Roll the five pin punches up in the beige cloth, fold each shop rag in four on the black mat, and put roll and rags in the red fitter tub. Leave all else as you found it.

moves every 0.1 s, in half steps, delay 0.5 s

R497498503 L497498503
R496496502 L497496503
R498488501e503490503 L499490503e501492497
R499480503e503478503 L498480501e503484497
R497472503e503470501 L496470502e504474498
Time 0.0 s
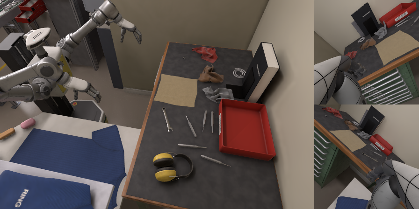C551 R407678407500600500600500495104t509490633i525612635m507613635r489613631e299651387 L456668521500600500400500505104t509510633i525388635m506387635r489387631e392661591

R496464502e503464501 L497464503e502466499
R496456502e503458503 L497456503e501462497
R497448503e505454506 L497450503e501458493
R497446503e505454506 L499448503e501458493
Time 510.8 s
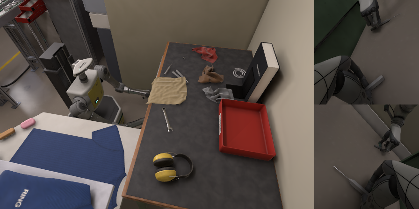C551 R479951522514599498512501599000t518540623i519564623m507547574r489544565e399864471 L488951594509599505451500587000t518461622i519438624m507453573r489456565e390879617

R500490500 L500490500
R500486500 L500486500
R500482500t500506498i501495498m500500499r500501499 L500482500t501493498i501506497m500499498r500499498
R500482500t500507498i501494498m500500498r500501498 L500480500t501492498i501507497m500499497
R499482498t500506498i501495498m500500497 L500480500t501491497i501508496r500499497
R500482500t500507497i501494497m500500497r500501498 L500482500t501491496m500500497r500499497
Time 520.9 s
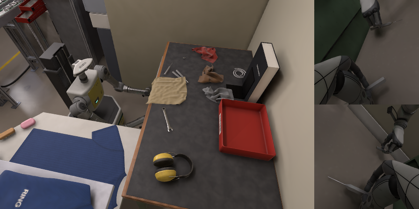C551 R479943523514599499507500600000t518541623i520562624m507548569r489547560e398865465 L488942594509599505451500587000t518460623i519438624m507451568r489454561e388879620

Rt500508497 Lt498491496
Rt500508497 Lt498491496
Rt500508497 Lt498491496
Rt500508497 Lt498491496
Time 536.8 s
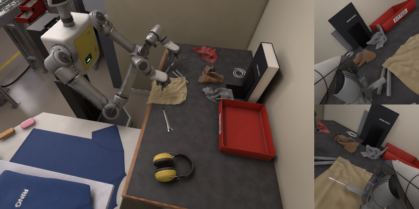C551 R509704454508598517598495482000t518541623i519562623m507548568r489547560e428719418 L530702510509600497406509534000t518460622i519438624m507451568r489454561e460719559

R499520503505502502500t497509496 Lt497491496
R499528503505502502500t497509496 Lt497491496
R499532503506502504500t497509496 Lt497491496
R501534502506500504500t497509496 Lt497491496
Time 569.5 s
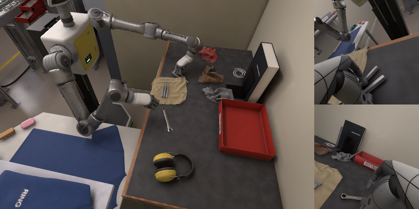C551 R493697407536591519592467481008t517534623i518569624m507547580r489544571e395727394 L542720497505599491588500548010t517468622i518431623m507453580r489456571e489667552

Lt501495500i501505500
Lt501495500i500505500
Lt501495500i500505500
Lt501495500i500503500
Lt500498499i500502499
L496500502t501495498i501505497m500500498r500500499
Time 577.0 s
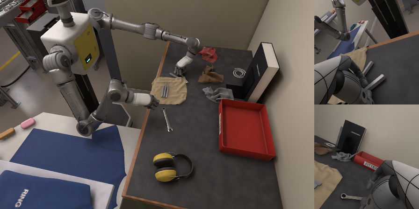C551 R493697407536591519592467481008t517534623i518569624m507547580r489544571e395727394 L542721497505599491588500548000t518461622i519437623m507453573r489456565e488668552

L493488508t501494498i501506498m500499499r500500499
L493486510m500499498r500499498
L493486510t501492497i501507497m500499497r500499497
L493488508
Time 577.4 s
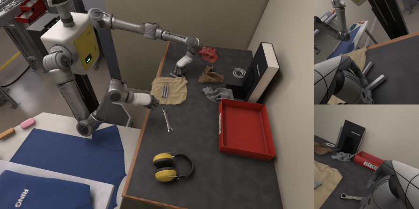C551 R493697407536591519593467481008t517534623i518569624m507547580r489544571e395727394 L542721497505599491588500548000t518460622i519438623m507453573r489455565e488669554

L492492506t501491497i501508497m500499497r500499498
L494494505
hold
hold
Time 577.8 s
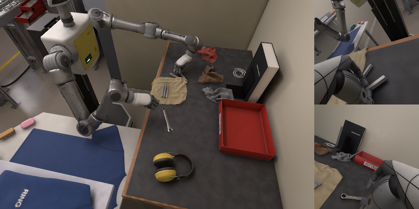C551 R493697407536591519592467481008t517534623i518569624m507547580r489544571e395727394 L541719499505599491588500548000t518460623i519438623m507452572r489455564e489669557

hold
hold
hold
hold
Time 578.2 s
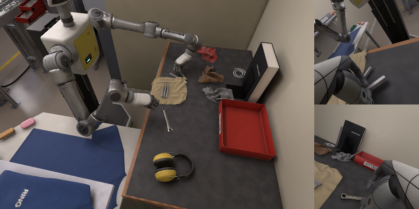C551 R493697407536591519592467481008t517534623i518569624m507547580r489544571e395727394 L540718500505599491588500548000t518460623i519438624m507451568r489454561e489669559

hold
L495496502500496500500
L495494502500492500500
L493492503500486500500
L493490503500482500500
L492488506498478501500
L490486507498476501500
L488486503500474500500
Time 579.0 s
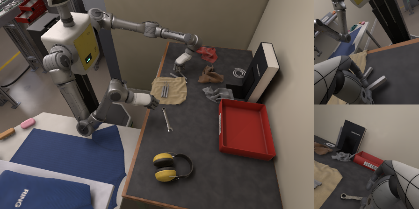C551 R493697407536591519593467481008t517534623i518569624m507547580r489544571e395727394 L540717500505599491586500550000t518460623i519438624m507451568r489454561e488670560

L489486501500472500500
L488486497498472501500
L486488493498472501500
L487490491498474501500
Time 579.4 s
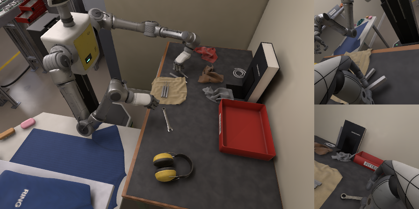C551 R493697407536591519593467481008t517534623i518569624m507547580r489544571e395727394 L539715501506599492577500563000t518460623i519438624m507451568r489454561e487673568

L490494493500474500500
L492494493500474500500e492506521
L492494493498472501500
L490494493498472501500
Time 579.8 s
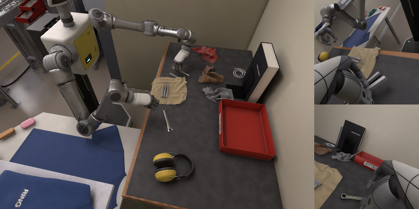C551 R493697407536591519593467481008t517534623i518569624m507547580r489544571e395727394 L537713500508599494562500578000t518460623i519438624m507451568r489454561e485676575

L490494492500474500500
L491494489500474500500
L491494489500472500500
L491494489499472498500t501491496r500500499
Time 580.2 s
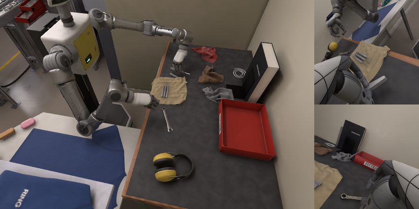C551 R493697407536591519593467481008t517534623i518569624m507547580r489544571e395727394 L535712498508600496545500589000t518460623i519438624m507451568r489454561e484678580

L491496489499474498500
L488496488498474501500
L490494487498474501500
L489494485500474500500
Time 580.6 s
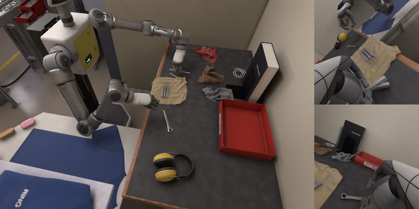C551 R493697407536591519593467481008t517534623i518569624m507547580r489544571e395727394 L534711495509600498523500597000t518460623i519438624m507451568r489454561e482680584

L489496485500472500500
L489496485500472500500
L489496485500474500500
L488496483499474498500
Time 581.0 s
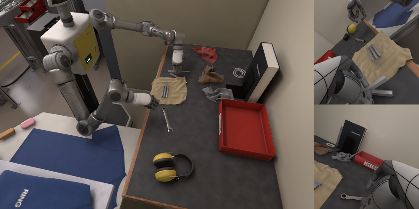C551 R493697407536591519593467481008t517534623i518569624m507547580r489544571e395727394 L532710493509600499505501600000t518460623i519438624m507451568r489454560e481682586

L488496483500472500500
L488496483500472500500
L490496483500474500500
L489496481500474500500
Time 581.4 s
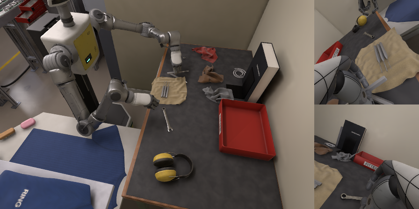C551 R493697407536591519593467481008t517534623i518569624m507547580r489544571e395727394 L530710489508600501484500599000t518460623i519438624m507451568r489454560e480685585

L487496482500472500500
L486496480500472500500
L486498478500474500500
L487498475499474498500
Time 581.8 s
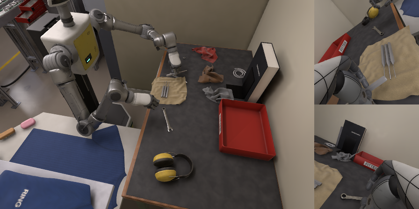C551 R493697407536591519593467481008t517534623i518569624m507547580r489544571e395727394 L528709485507600503462500592000t518460623i519438624m507451568r489454560e480687582

L486498474499474498500
L486496474500474500500
L486496474500472500500
L483498473500472500500
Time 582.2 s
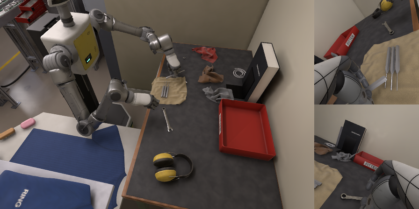C551 R493697407536591519593467481008t517534623i518569624m507547580r489544571e395727394 L526709481506600504446500584000t518460623i519438624m507451568r489454560e480690577

L483498473500474500500
L485496472500474500500
L485498472500472500500
L485500472500472500500
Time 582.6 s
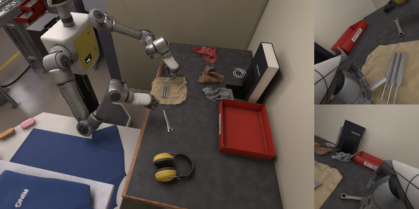C551 R493697407536591519593467481008t517534623i518569624m507547580r489544571e395727394 L523709475505600505429500571000t518460623i519438624m507451568r489454560e479693569

L484498470500474500500
L484498470500474500500
L485498472500472500500
L485498472500472500500
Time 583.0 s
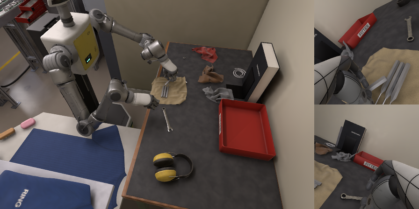C551 R493697407536591519592467481008t517534623i518569624m507547580r489544571e395727394 L520709468504600505416500555000t518460623i519438624m507451568r489454560e479694559

L485498472498474501500e494494454
L487498475499478498500e499488463
L489498481499482498500e502484471
L492498486500486500500t500491496i501507497e503484479
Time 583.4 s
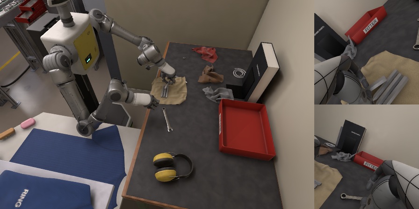C551 R493697407536591519592467481008t517534623i518569624m507547580r489544571e395727394 L517710461502600506407500536000t518460623i519438624m507451568r489454560e478695548

L493496490500490500500e504484485
Le504490494
Lt500491496
Lt500491496
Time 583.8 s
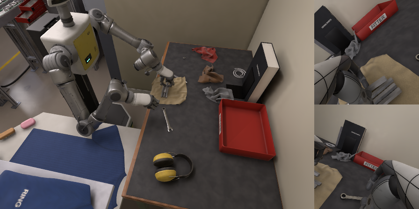C551 R493697407536591519592467481008t517534623i518569624m507547580r489544571e395727394 L514710456501600505402500519000t518460623i519438624m507451568r489454560e477693540

Lt500491496
Lt500491496
Lt500491496
L499498503t500491496
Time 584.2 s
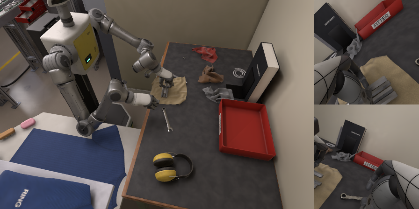C551 R493697407536591519592467481008t517534623i518569624m507547580r489544571e395727394 L514710454501600505401500515000t518460623i519438624m507451568r489454560e478691538

Lt500491496
Lt500491496
Lt500491496
Lt500491496
Lt500491496
L499500503t500491496
L499504503t500491496e505494506
L497508503498500501500t500491496e507492510
L497508503t500491496e506492508
L497508503t500491496e503496507
L497508503t500491496e503496507
L497508503t500491496
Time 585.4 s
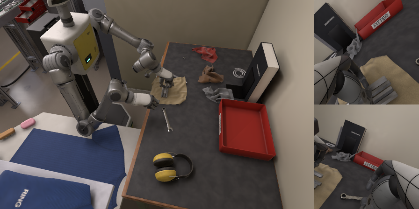C551 R493697407536591519592467481008t517534623i518569624m507547580r489544571e395727394 L514710454501600505401500515000t518460623i519438624m507451568r489454560e478691538

L499508503497500499500t500491496
L499510503t500491496
L497508503498502501500t500491496
L497508503t500491496
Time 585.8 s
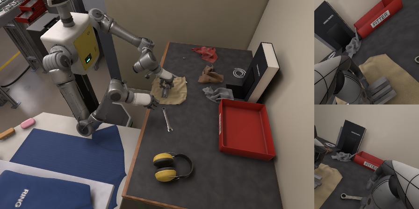C551 R493697407536591519592467481008t517534623i518569624m507547580r489544571e395727394 L514713454500600505401500515000t518460623i519438624m507451568r489454560e479690540

L497508503t500491496
Lt500491496
Lt500491496
L499498503t500491496
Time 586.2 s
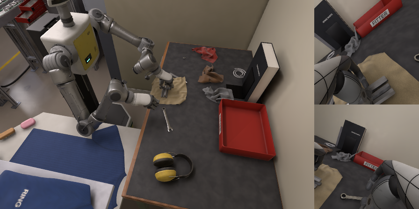C551 R493697407536591519592467481008t517534623i518569624m507547580r489544571e395727394 L514715454501600504401500515000t518460623i519438624m507451568r489454560e479691542

Lt500491496
Lt500493497i501506497
Lt500497499i500502499
Lt500501500i500499500
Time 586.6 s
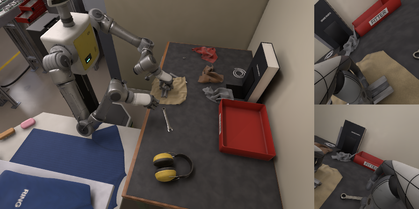C551 R493697407536591519592467481008t517534623i518569624m507547580r489544571e395727394 L514717454500600503401500516000t518460623i519438624m507451568r489454560e478692542

hold
Lt500501500i500499500
Lt500502500i500498500m500500501r500501501
Lt499504500i499496500m500501504r500502504
Lt499504500m500501506r500501506
Lm499500506r500501506
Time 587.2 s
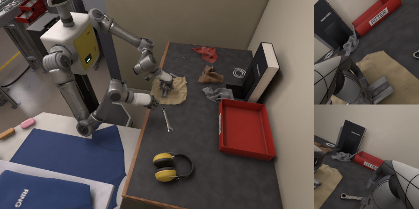C551 R493697407536591519592467481008t517534623i518569624m507547580r489544571e395727394 L514717455500600503401500516000t518461623i519437624m507451568r489454560e478692542

Lm499500506r500501506
Lm500501505r500501505
Lm500501504
Lm500500502
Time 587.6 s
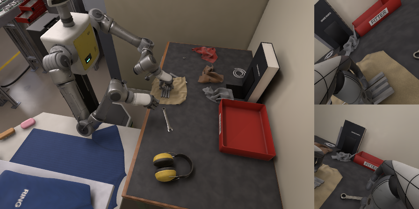C551 R493697407536591519592467481008t517534623i518569624m507547580r489544571e395727394 L514717455500600503401500516004t517463623i518434624m507452571r489455563e478692542

Lm500500502r500500501
hold
hold
L497490503
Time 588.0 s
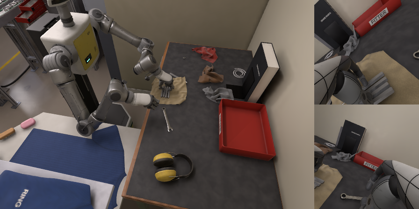C551 R493697407536591519592467481008t517534623i518569624m507547580r489544571e395727394 L514717455500600503401500516006t517465623i518433624m507453578r489456570e478692542

L497478503
L500466504
L501460506
L503462512500508500500
L506470517500520500500
L509480520500528500500
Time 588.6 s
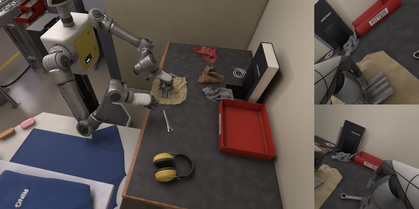C551 R493697407536591519592467481008t517534623i518569624m507547580r489544571e395727394 L513715455500600503401500516006t517465623i518433624m507453580r489456571e479691542

L509486520499532498500
L507492521499534498500t500504499i500497499e511488548
L508492523500534500500
L509492524500534500500
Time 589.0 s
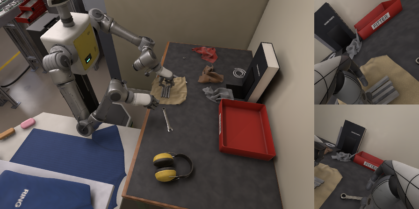C551 R493697407536591519592467481008t517534623i518569624m507547580r489544571e395727394 L514708456500600503402500520006t517465623i518433624m507453580r489456571e481688544

L510492526500534500500
L512492525498534501500
L511492524498534501500
L510494526500534500500
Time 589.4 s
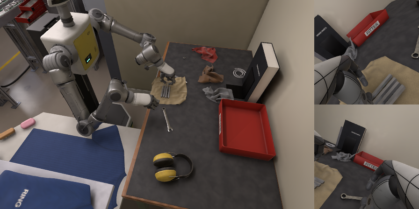C551 R493697407536591519592467481008t517534623i518569624m507547580r489544571e395727394 L516706460502600503410501544008t517467622i518431624m507453580r489456571e483686554

L510492526500534500500
L511492524500534500500
L511494524498534501500
L512494525498534501500
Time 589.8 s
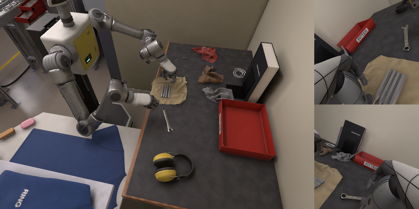C551 R493697407536591519592467481008t517534623i518569624m507547580r489544571e395727394 L519704465503600503424500565011t516469622i518430623m507453580r489456571e484684564

L509496524500534500500
L509498524500534500500
L509500524499534498500
L509502524499534498500
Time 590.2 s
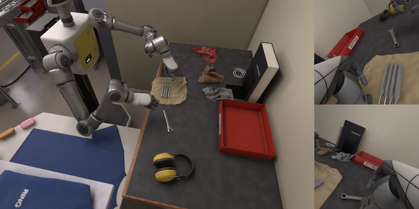C551 R493697407536591519592467481008t517534623i518569624m507547580r489544571e395727394 L522703470504600503444500583011t516469622i518430623m507453580r489456571e484681572

L510504526499534498500
L512504525500534500500
L511506524500534500500
L508508523499534498500
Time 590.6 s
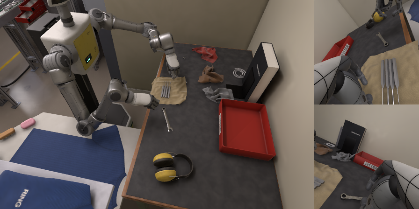C551 R493697407536591519592467481008t517534623i518569624m507547580r489544571e395727394 L524703475505600502467500594011t516469622i518430623m507453580r489456571e484678577

L508508523499534498500
L509508524499534498500
L509508524499534498500
L509510524499532498500
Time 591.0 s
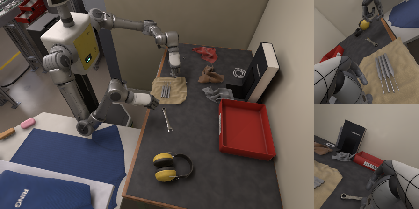C551 R493697407536591519592467481008t517534623i518569624m507547580r489544571e395727394 L527704480506600500493501600011t516469622i518430623m507453580r489456571e485675580

L511510524501532497500
L511508524501534497500
L508508523502534499500
L507508521502530499500
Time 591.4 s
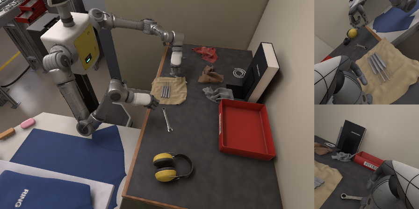C551 R493697407536591519592467481008t517534623i518569624m507547580r489544571e395727394 L529707484508600497519502598011t516469622i518430623m507453580r489456571e485674580

L506506517502526499500
L504502514500518500500
L502502510500512500500
hold
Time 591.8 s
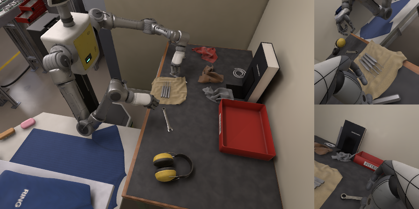C551 R493697407536591519592467481008t517534623i518569624m507547580r489544571e395727394 L532709489508599495543501590011t516469622i518430623m507453580r489456571e486673578

L497500503502502499500
hold
hold
L496504502500502500500
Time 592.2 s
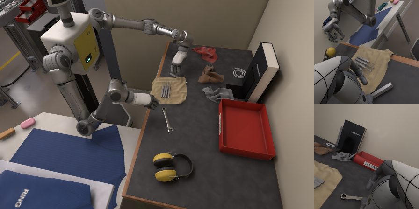C551 R493697407536591519592467481008t517534623i518569624m507547580r489544571e395727394 L534711492508599493558501581011t516469622i518430623m507453580r489456571e486672575

L496512502500504500500
L494520501501506502500
L491526500501508502500
L492528502
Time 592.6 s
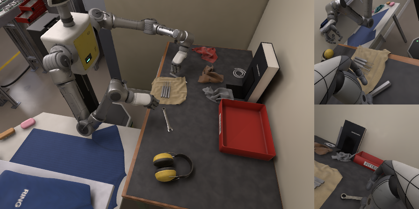C551 R493697407536591519592467481008t517534623i518569624m507547580r489544571e395727394 L533711493508599494560500580011t516469622i518430623m507453580r489456571e487672575

L495528502500504500500
L496522502e500504491
L496514502
L498506501
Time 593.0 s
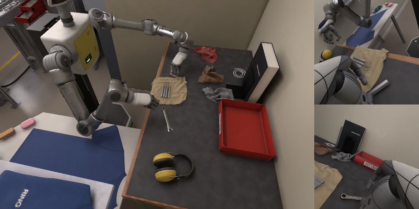C551 R493697407536591519592467481008t517534623i518569624m507547580r489544571e395727394 L533714493507600494563501578011t516469622i518430623m507453580r489456571e486674573

hold
hold
hold
hold
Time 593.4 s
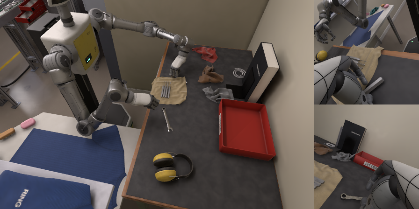C551 R493697407536591519592467481008t517534623i518569624m507547580r489544571e395727394 L532720493506600494565501576011t516469622i518430623m507453580r489456571e486675573

hold
L496500502
hold
L498500501
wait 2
Lt500499500i500501500
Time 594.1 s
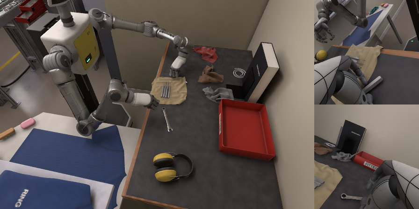C551 R493697407536591519592467481008t517534623i518569624m507547580r489544571e395727394 L532721493506600494565501576011t516469622i518430623m507453580r489456571e486676573

Lt500496500i500504500
hold
Lt500496500i500504500
Lt501496500i501504500
Lt501496500i501504500
Lt501496500i501504500
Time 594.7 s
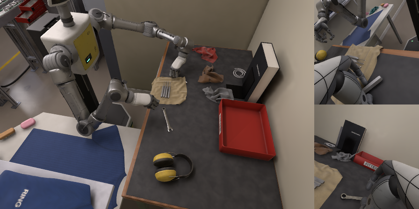C551 R493697407536591519592467481008t517534623i518569624m507547580r489544571e395727394 L532721493506600494565501576010t517468622i518431623m507453580r489456571e486676573

Lt501496500i500504500
Lt499500500i499500500
L499500503t500497499i500503498m500500499r500500499
Lt500496499i501504498m500500497r500500497
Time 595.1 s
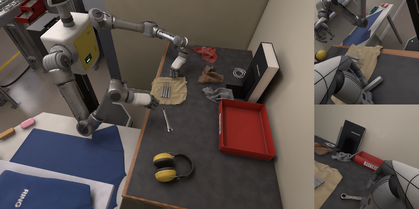C551 R493697407536591519592467481008t517534623i518569624m507547580r489544571e395727394 L532721493506600494565501576003t517463622i519435623m507453580r489456571e486676573

Lt500495499i501505498m500500496
Lt500496499r500500497
L496500502t500496499m500500497r500500497
Lt500496499m500500497
Lt500496499r500499498
hold
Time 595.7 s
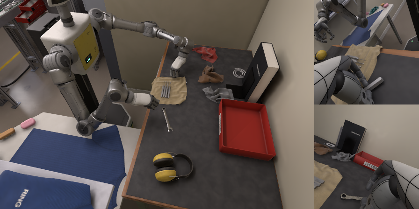C551 R493697407536591519592467481008t517534623i518569624m507547580r489544571e395727394 L532721493506600494565501576000t518461622i519437623m507453577r489456569e486676573

L498498501
hold
L496496502
L496492502502500499500
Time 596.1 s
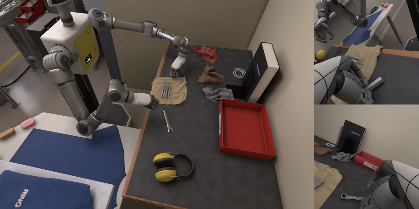C551 R493697407536591519592467481008t517534623i518569624m507547580r489544571e395727394 L532721493506600494565501576000t518461622i519437623m507453574r489455565e486676573

L498490501
L498490501t500495498i501504499m500499499r500500499
L498492501t500494498i501505499m500499498r500500498
Lt500493498i501506498m500499498r500499498
Lt500492497i501507497m500500497r500499498
Lt500492497i501508497m500500497r500499498
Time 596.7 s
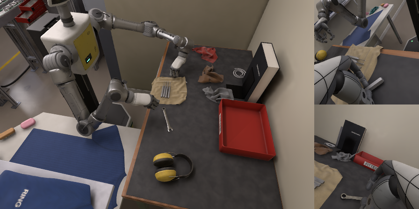C551 R493697407536591519593467481008t517534623i518569624m507547580r489544571e395727394 L532721493507600495565500576000t518461622i519438623m507453573r489455565e486675573

Lt500491497r500499498
L496496502t500491497m500499498r500499498
L497496503500496500500t500491496i501508496
L498496505500492500500t500491496
